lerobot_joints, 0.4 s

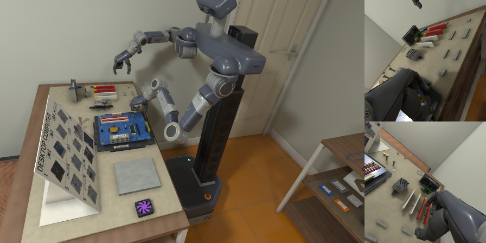R joints 92 89 -88 117 73 -59 30, 430 -351 181, 0 0 -100, 100 0 0, 40, tips 15 9 124, 15 84 125, 6 44 74, -10 40 66, -21 39 59. L joints 1 38 -77 100 9 -84 52, 369 -121 35, 0 0 -100, -87 50 0, 10, tips 19 -29 106, 18 -63 107, 6 -43 74, -10 -41 66, -22 -39 59. Torso joints 542. Base. Camera 598 972 797, -35 -73 -58, -93 34 14
{"right_j1.pos": 91.6, "right_j2.pos": 88.9, "right_j3.pos": -87.6, "right_j4.pos": 116.6, "right_j5.pos": 72.8, "right_j6.pos": -59.4, "right_j7.pos": 29.5, "right_grip.pos": 41, "right_thumb_x.pos": 14.9, "right_thumb_y.pos": 9.1, "right_thumb_z.pos": 124.2, "right_index_x.pos": 14.8, "right_index_y.pos": 84.2, "right_index_z.pos": 125.3, "right_middle_x.pos": 6.0, "right_middle_y.pos": 43.5, "right_middle_z.pos": 74.3, "right_ring_x.pos": -9.7, "right_ring_y.pos": 40.2, "right_ring_z.pos": 65.7, "right_little_x.pos": -21.2, "right_little_y.pos": 39.2, "right_little_z.pos": 59.4, "left_j1.pos": 1.3, "left_j2.pos": 38.2, "left_j3.pos": -76.6, "left_j4.pos": 100.1, "left_j5.pos": 9.1, "left_j6.pos": -83.7, "left_j7.pos": 51.9, "left_grip.pos": 10, "left_thumb_x.pos": 18.9, "left_thumb_y.pos": -28.5, "left_thumb_z.pos": 106.4, "left_index_x.pos": 18.0, "left_index_y.pos": -63.3, "left_index_z.pos": 107.1, "left_middle_x.pos": 6.3, "left_middle_y.pos": -43.3, "left_middle_z.pos": 74.5, "left_ring_x.pos": -10.2, "left_ring_y.pos": -40.6, "left_ring_z.pos": 65.8, "left_little_x.pos": -21.5, "left_little_y.pos": -39.3, "left_little_z.pos": 59.2, "t1.pos": 541.9, "forward.pos": 0.0, "left.pos": 0.0, "turn_left.pos": 0.0}

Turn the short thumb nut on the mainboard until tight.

{"right_j1.pos": 91.3, "right_j2.pos": 88.9, "right_j3.pos": -87.7, "right_j4.pos": 116.3, "right_j5.pos": 72.8, "right_j6.pos": -59.4, "right_j7.pos": 29.6, "right_grip.pos": 42, "right_thumb_x.pos": 15.6, "right_thumb_y.pos": 8.8, "right_thumb_z.pos": 124.2, "right_index_x.pos": 15.5, "right_index_y.pos": 84.7, "right_index_z.pos": 125.3, "right_middle_x.pos": 6.0, "right_middle_y.pos": 43.9, "right_middle_z.pos": 74.0, "right_ring_x.pos": -9.7, "right_ring_y.pos": 40.3, "right_ring_z.pos": 66.2, "right_little_x.pos": -20.7, "right_little_y.pos": 39.2, "right_little_z.pos": 59.5, "left_j1.pos": 8.8, "left_j2.pos": 35.3, "left_j3.pos": -79.3, "left_j4.pos": 104.0, "left_j5.pos": 8.3, "left_j6.pos": -83.1, "left_j7.pos": 48.2, "left_grip.pos": 9, "left_thumb_x.pos": 16.5, "left_thumb_y.pos": -30.3, "left_thumb_z.pos": 106.2, "left_index_x.pos": 18.1, "left_index_y.pos": -63.0, "left_index_z.pos": 107.1, "left_middle_x.pos": 6.3, "left_middle_y.pos": -43.3, "left_middle_z.pos": 74.6, "left_ring_x.pos": -10.3, "left_ring_y.pos": -40.6, "left_ring_z.pos": 65.9, "left_little_x.pos": -21.3, "left_little_y.pos": -39.3, "left_little_z.pos": 59.2, "t1.pos": 541.9, "forward.pos": -0.2, "left.pos": 0.0, "turn_left.pos": 0.0}
